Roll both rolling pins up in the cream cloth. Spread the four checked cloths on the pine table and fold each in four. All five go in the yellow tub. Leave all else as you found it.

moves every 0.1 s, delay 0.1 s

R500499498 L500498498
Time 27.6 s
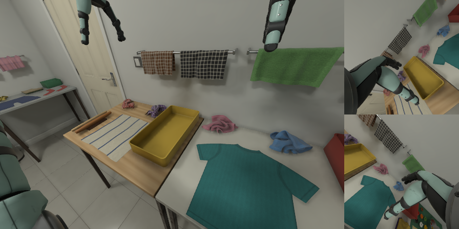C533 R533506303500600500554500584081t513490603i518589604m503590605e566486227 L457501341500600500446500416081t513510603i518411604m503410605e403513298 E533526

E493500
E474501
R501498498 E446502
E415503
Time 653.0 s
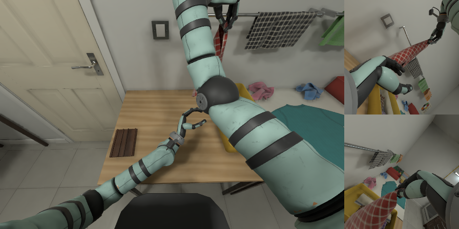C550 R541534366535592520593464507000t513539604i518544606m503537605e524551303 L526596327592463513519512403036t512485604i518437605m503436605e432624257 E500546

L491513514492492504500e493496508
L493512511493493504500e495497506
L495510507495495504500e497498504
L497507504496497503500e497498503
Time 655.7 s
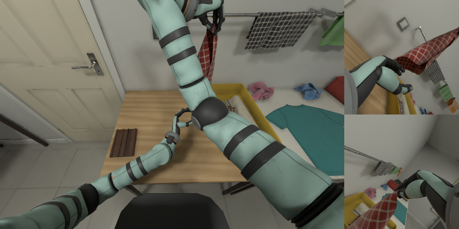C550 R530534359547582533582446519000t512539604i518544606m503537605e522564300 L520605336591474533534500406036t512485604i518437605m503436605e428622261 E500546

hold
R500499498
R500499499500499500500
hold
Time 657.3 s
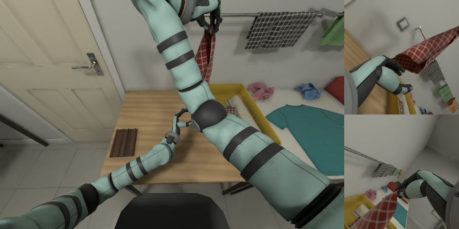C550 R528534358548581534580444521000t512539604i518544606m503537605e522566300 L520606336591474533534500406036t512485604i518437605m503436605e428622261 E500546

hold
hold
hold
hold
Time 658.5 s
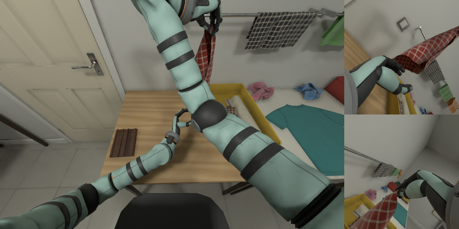C550 R528534358548581534580444521000t512539604i518544606m503537605e522566300 L520606336591474533534500406036t512485604i518437605m503436605e428622261 E500546

hold
hold
hold
hold
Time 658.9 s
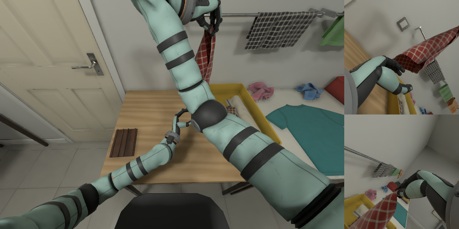C550 R528534358548581534580444521000t512539604i518544606m503537605e522566300 L520606336591474533534500406036t512485604i518437605m503436605e428622261 E500546

hold
hold
L503499501500497499500
L505499502500494498500m500501500
L507499503499490497500
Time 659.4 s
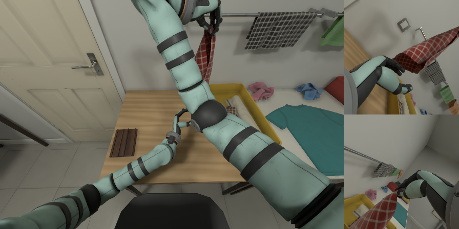C550 R528534358548581534580444521000t512539604i518544606m503537605e522566300 L521606336590473535537499407036t512485604i518437605m503436605e430623261 E500546

L509500505499488497500t501499500
L510500506499487496500
L510500505498487496500
L510500505498487496500t500496500i500502500m500502500e529497501
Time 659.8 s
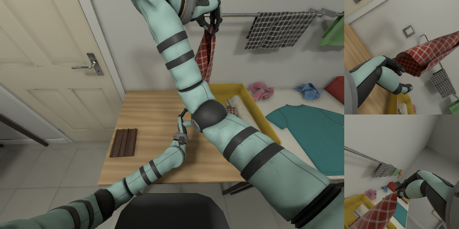C550 R528534358548581534580444521000t512539604i518544606m503537605e522566300 L524606339580469551553495415035t513484604i518437605m503437605e441624257 E500546

L509499505499487497500t500499500i500501500m500501500e522494510
L505499502499492498500t500496500i500502500m500502500e505491523
L502498500t500501500i500500501m500499500e488487534
Lm500499500e483482540
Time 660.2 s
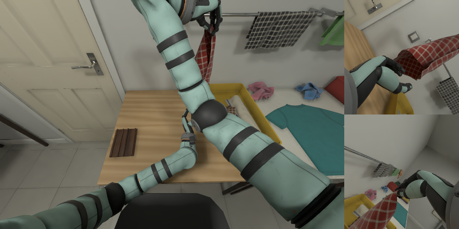C550 R528534358548581534580444521000t512539604i518544606m503537605e522566300 L527606342570467563564491424031t513482604i518438605m504438605e449622262 E500546

Li500499500m500499500e486478541
L500499499e490474541
L501499500500499500500i500500499m500501500e498474535
L505499503499494498500e513485516
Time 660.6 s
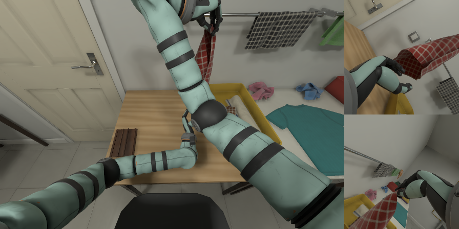C550 R528534358548581534580444521000t512539604i518544606m503537605e522566300 L527606341570467563564491424033t513483604i518438605m503437605e443613279 E500546

L508499505499490497500t500499500e526496500
L508499503499490498500i500501500
L505499501499493498500
L502499500499496499500
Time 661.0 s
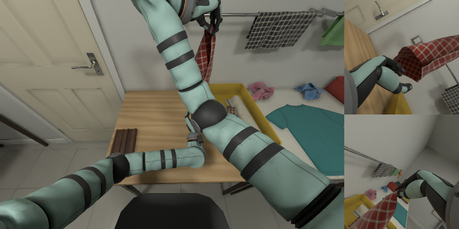C550 R528534358548581534580444521000t512539604i518544606m503537605e522566300 L529607344560466572573488433032t513483604i518438605m503438605e451609282 E500546

hold
hold
L500498499
hold
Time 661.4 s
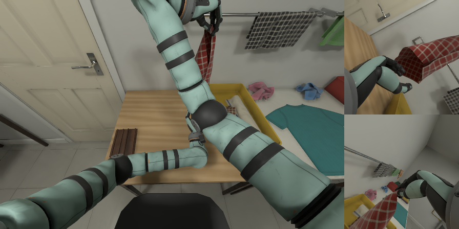C550 R528534358548581534580444521000t512539604i518544606m503537605e522566300 L530607344559466574575487435031t513483604i518439605m503438605e454609281 E500546

hold
hold
hold
hold
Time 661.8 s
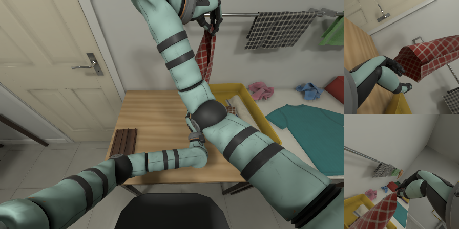C550 R528534358548581534580444521000t512539604i518544606m503537605e522566300 L530607344559466573575487435031t513483604i518439605m504438605e454609281 E500546

hold
hold
hold
hold
hold
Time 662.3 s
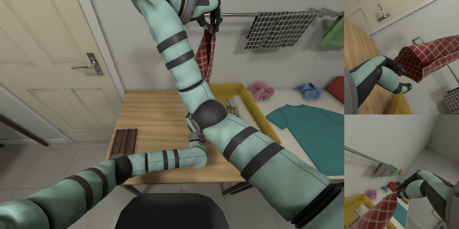C550 R528534358548581534580444521000t512539604i518544606m503537605e522566300 L530607344559466573575487435031t513483604i518439605m504438605e454609281 E500546

hold
hold
hold
L500496498501501499500
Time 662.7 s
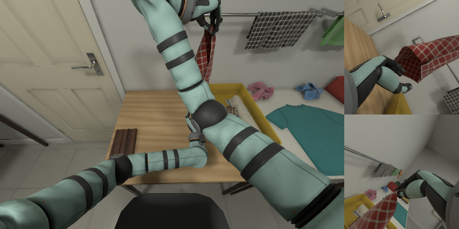C550 R528534358548581534580444521000t512539604i518544606m503537605e522566300 L530607344559466573575487435031t513483604i518439605m504438605e454609281 E500546

L500493497501502499500t500499500i500501500m500501500
L499491496501502500500t500496499
L499489495501502499500t500498500m500502500
L499488495501503499500t500497500i500501500
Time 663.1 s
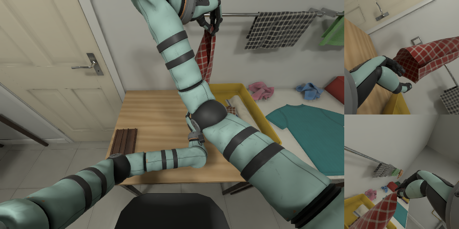C550 R528534358548581534580444521000t512539604i518544606m503537605e522566300 L530605343560465572573487433030t513482604i518440605m504439605e452609281 E500546

L499488495501503499500t500493499i500505499m500503499
L499490496501502499500t499500500i500500501m500501500
L500493497501502499500t500495499i500503500m500502500
L500496498501501500500t500504501i500499501m500500501
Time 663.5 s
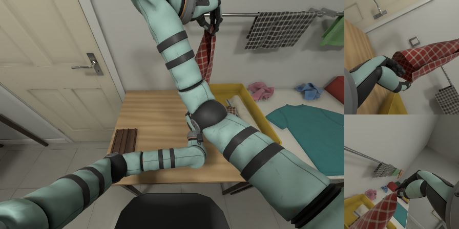C550 R528534358548581534580444521000t512539604i518544606m503537605e522566300 L529600341562463569570487430023t513477604i518442605m504441605e450609282 E500546

Lt500503501
Lm500499500
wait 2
L501497499
L503495501
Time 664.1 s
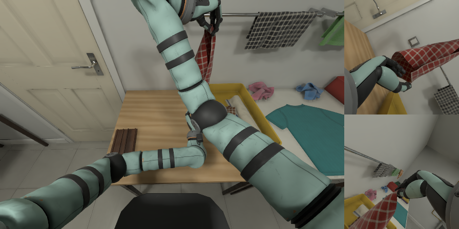C550 R528534358548581534580444521000t512539604i518544606m503537605e522566300 L529599341563463568569487429026t513480605i518441606m504441605e449609282 E500546

L503493502
L503492502
L503491501
L503491501
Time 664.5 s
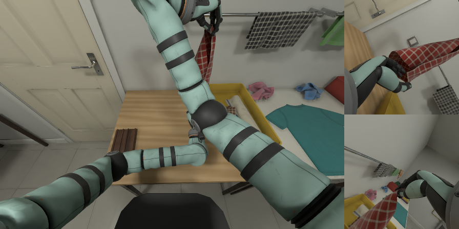C550 R528534358548581534580444521000t512539604i518544606m503537605e522566300 L531597343563462568569487429026t513480605i518441606m504441605e450608283 E500546

L502491501e501495506
L501491501
L500490500
L500490500
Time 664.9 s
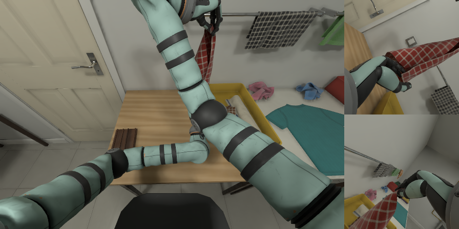C550 R528534358548581534580444521000t512539604i518544606m503537605e522565300 L531593343563463568569487429026t513480605i518441606m504441605e451607285 E500546

L500492499
L500494499
L500496499
hold
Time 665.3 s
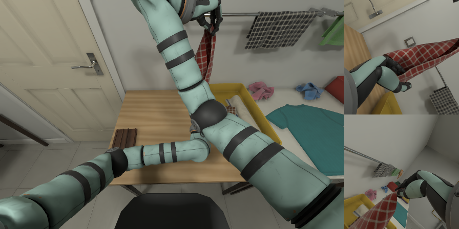C550 R528534358548581534580444521000t512539604i518544606m503537605e522565300 L531591344563463568569487429026t513480605i518441606m504441605e451606285 E500546

hold
hold
hold
hold
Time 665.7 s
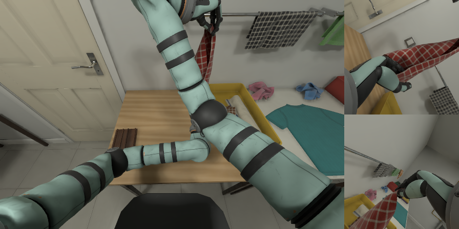C550 R528534358548581534580444521000t512539604i518544606m503537605e522565300 L531590344563463568569487429026t513480605i518441606m504441605e451606285 E500546

hold
hold
hold
hold
hold
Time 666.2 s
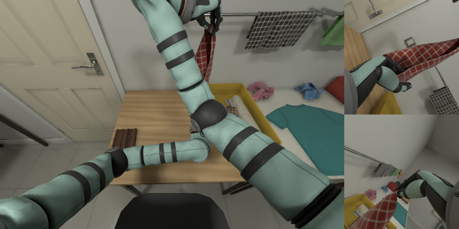C550 R528534358548581534580444521000t512539604i518544606m503537605e522565300 L531590344563462568569487429026t513480605i518441606m504441605e451606285 E500546

hold
hold
hold
hold
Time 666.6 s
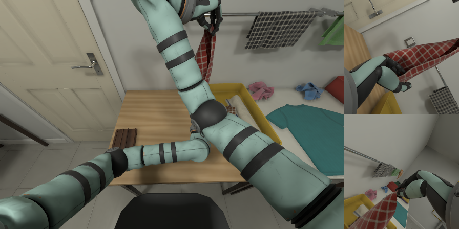C550 R528534358548581534580444521000t512539604i518544606m503537605e522565300 L531590344563462568569487429026t513480605i518441606m504441605e451606285 E500546

Lt500498500i500502500
L499499500t500497500i500504500m500503500
L499499501t500495499i500503499m500501499
Lt501489497i500507498m500504499
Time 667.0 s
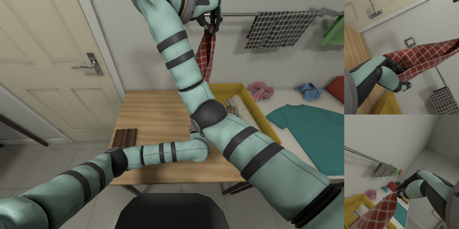C550 R528534358548581534580444521000t512539604i518544606m503537605e522565300 L531591344563462568569487429022t513478605i518444606m504442605e451606285 E500546

L499498500t500497500i500502500m500504500
L498498500t500495499i500504499m500502500
L499498500t499503501i500499501m500500501
L499499500t500499501i500503501m500504501
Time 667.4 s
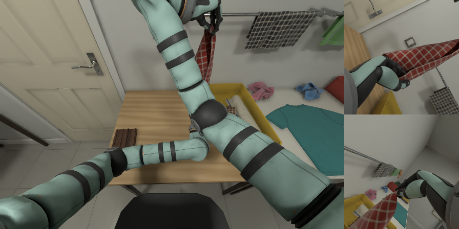C550 R528534358548581534580444521000t512539604i518544606m503537605e522565300 L531591344563462568569487429012t513472604i518448604m504445605e450606286 E500546

L499499501t500499501i500502501m500504500
Lt500497501i500505500m500505500
L499498500t500496499i500504499m500502499
L499499500t501489496i499508497m500504498
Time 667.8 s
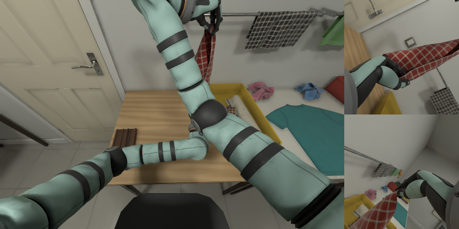C550 R528534358548581534580444521000t512539604i518544606m503537605e522565300 L530591345563462568569487429008t513471605i518451605m504449605e450606286 E500546

L499499500t500496500i500504500m500505500
L499498500m500504501
L499498500i500502501m500503501
Lt500496500i500505500m500505500
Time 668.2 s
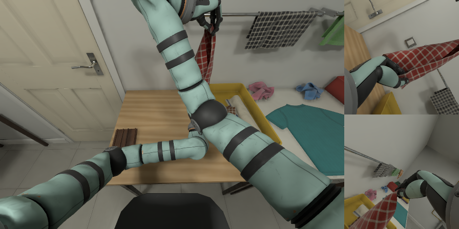C550 R528534358548581534580444521000t512539604i518544606m503537605e522565300 L530591346563462568569487429000t513467605i518455605m504454605e449606286 E500546

Lt500495500i500506499m500505500
Lt500494500m500505500
Lt500492499i500506498m500505500
Lt501484494i498511496m500505497
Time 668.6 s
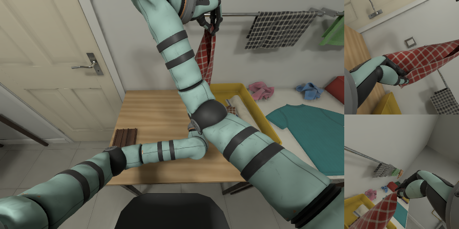C550 R528534358548581534580444521000t512539604i518544606m503537605e522565300 L530591346563462568569487429000t512467606i518457606m503458606e449606286 E500546

Lt504469486i497520490m501511493
Lt506459478i496526485m502515491
Lm502514492
hold
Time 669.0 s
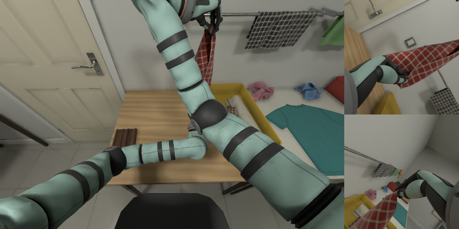C550 R528534358548581534580444521000t512539604i518544606m503537605e522565300 L530591346563462568569487429000t512465606i518458606m503462604e449606286 E500546

hold
Lt506463479
hold
hold
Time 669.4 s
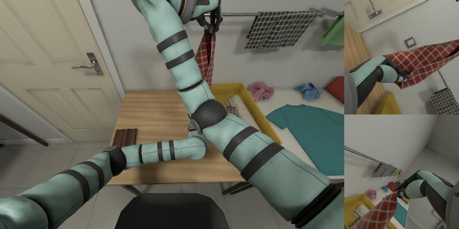C550 R528534358548581534580444521000t512539604i518544606m503537605e522565300 L530591346563462568569487429000t512463605i519457606m503461605e449606286 E500546

hold
hold
hold
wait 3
R501500500 L497498498502503500500
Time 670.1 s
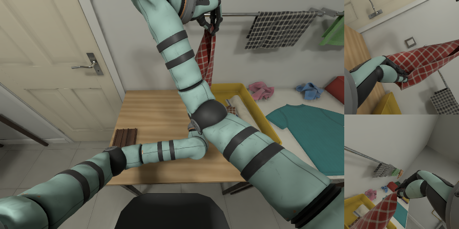C550 R528534358548581534580444521000t512539604i518544606m503537605e522565300 L530591346563462568569487429000t512463605i519457606m503461605e449606286 E500546

R501501501 L493498496503506501500
R500503501500499500500 L490499495504508502500
R500504502500498501500e506502502 L487499494506509502500
R500504502e507501503 L486499494506510503500
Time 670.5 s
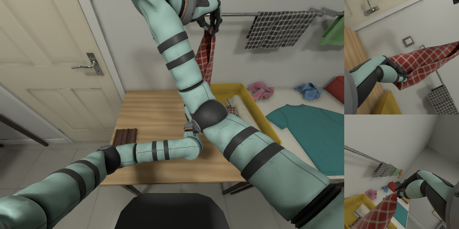C550 R528534358548581534580444521000t512539604i518544606m503537605e523566300 L528591345567461563565490425000t512463605i519457606m503461605e443605288 E500546

R501504502500499501500 L487499494506510504500
R501504502500498501500 L487499494506510505500
R501503502500498501500 L487498494506510506500
R501503502501499501500 L487498495506509506500
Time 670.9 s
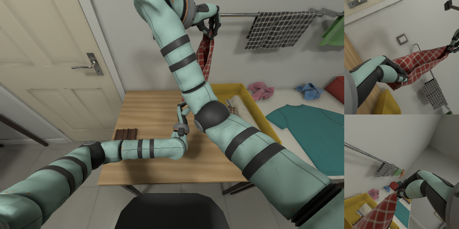C550 R528538360545582535581445523000t512539604i518544606m503537605e525567301 L521591342579460547552502414000t512463605i519457606m503461605e430602290 E500546

R501503501500499501500 L487497496506509507500e475482508
R501503501500499501500 L488496496506508507500e477480508
R501503501500499501500 L489496496506508508500
R501503501500498501500 L489496497506508508500
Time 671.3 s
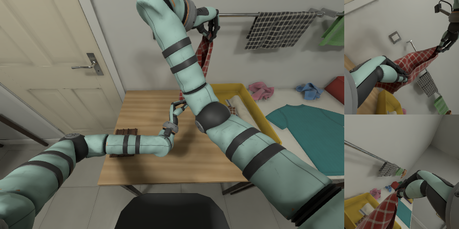C550 R529540362544582536581446524000t512539604i518544606m503537605e526568301 L516591340588465532539514409000t512463605i519457606m503461605e419595293 E500546

R501503501 L489495498506507509500
R501502501500499501500 L490495498505507509500
R501502501500499501500e506500503 L490495499505506509500
R501502501500499501500 L490494499505506510500
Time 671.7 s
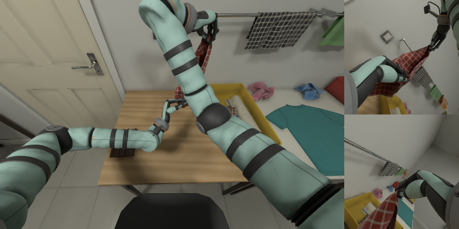C550 R529542363542583537581448525000t512539604i518544606m503537605e527570301 L511590339595476519526526407000t512463605i519457606m503461605e409586295 E500546

R502502501500499501500 L490494500505506510500
R502502501 L490494500505505510500
R502502501500499501500 L490494499505505510500
R501502500 L491494500505505510500
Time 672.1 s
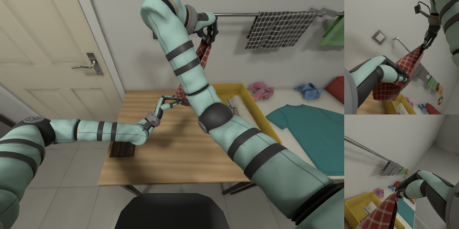C550 R529543364541583537582448526000t512539604i518544606m503537605e528570301 L506588339599489510513536408000t512462605i519457606m503461606e402576296 E500546

R501502500500499501500 L491493501505505511500
R501502501 L491493501504504511500
R502502501500499501500 L491493502504504511500
R502502501 L491493502504504512500
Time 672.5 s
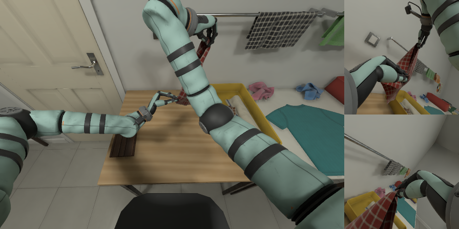C550 R529545365539584537582450527000t512539604i518544606m503537605e529571301 L502586339600505503501544410000t512462605i519457606m503461606e397567296 E500546

R501501501500498500500e507500503 L491493502504503512500
R501501500e508500503 L491493503503502511500
R502502501500499501500 L492493504503502511500
R502502501 L492492504504502512500
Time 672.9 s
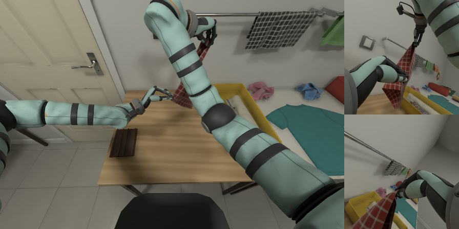C550 R529546366538584538582450529000t512539604i518544606m503537605e531571302 L497585341598522499488548413000t512462605i519457606m503461605e392557294 E500546

R502502501500499501500 L491492504504501512500e497476498
R502502501 L490491505503501512500e497476497
R502502501500499501500 L491491505502501512500
R502501500 L494493504502500509500
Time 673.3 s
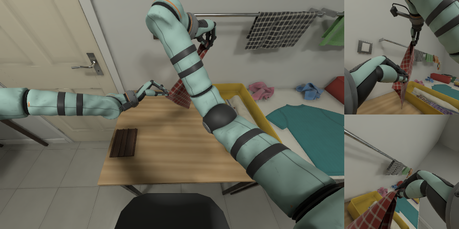C550 R529547367537585538582451529000t512539604i518544606m503537605e532572302 L493583343593537499479550416000t512462605i519457606m503461605e390547293 E500546

R502500499500499501500 L496495502502500507500
R501500499 L498496500
R501499499
hold
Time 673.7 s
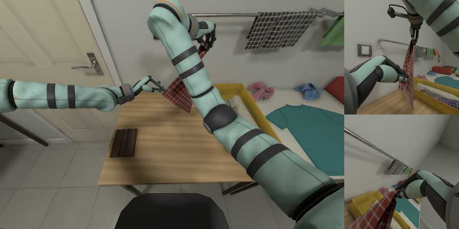C550 R529549367536585539582452530000t512539604i518544606m503537605e532572302 L490581345587549499472549417000t512462605i519456606m503461605e389542291 E500546

hold
L502499499
hold
R502498499
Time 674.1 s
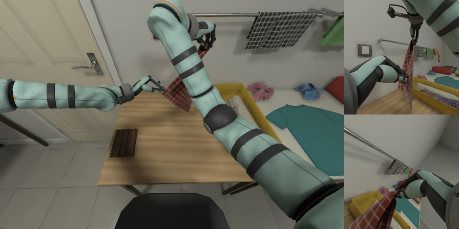C550 R529549367536585539582452530000t512539604i518544606m503537605e532572302 L490581346587549499472549417000t512462605i519457606m503461605e389542291 E500546

hold
hold
hold
hold
hold
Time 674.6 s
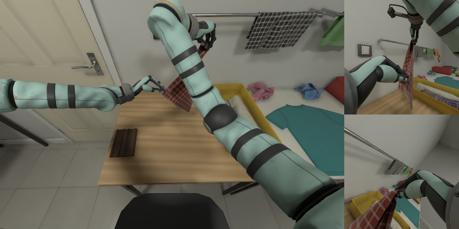C550 R529549368536585539582452530000t512539604i518544606m503537605e533572302 L490581346587549499472549417000t512462605i519456606m503461605e389542292 E500546

hold
hold
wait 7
L504498497500501501500
L509497496500503504500e501508502
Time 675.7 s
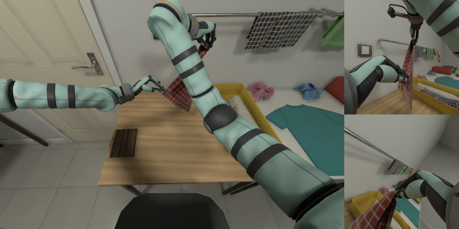C550 R529549368536585539582452530000t512539604i518544606m503537605e533572302 L490581346587549499472549417000t512462605i519456606m503461605e389542292 E500546

L514495495501505506500e499517501
L515493497502505508500e502522503
L511491501503503511500e501525502
L502489507503500512500e499528499
